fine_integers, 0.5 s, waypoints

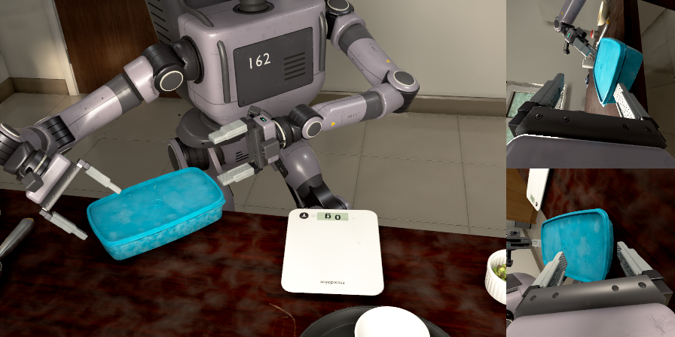R 333 -528 74, 38 57 -73, 19 -82 -54, 94. L 349 -268 96, -1 -100 -7, -1 7 -100, 94. Camera 1223 -669 705, -73 40 -55, 52 85 -7
33298,-52776,7396,-24717,-834,-5687,9378,34887,-26828,9624,-39,-22887,21358,9400

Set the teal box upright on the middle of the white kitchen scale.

33327,-50925,5714,-24795,-900,-5625,9378,34840,-28932,7967,35,-22913,21392,9400
